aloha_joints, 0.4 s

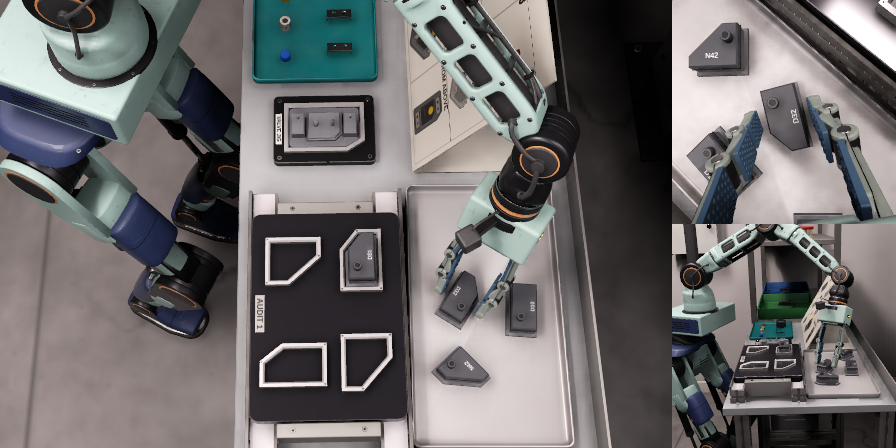R joints -15 55 -28 76 0 56 99, 608 -130 42, -8 -39 -92, -98 22 0, 50. Torso joints 374. Camera 571 -528 1229, -13 34 -93, 94 35 0
[-0.256, 0.961, -0.494, 1.326, -0.002, 0.984, 1.734, 0.36, 0.374]

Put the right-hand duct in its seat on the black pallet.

[-0.264, 0.963, -0.500, 1.332, -0.005, 0.976, 1.742, 0.17, 0.374]
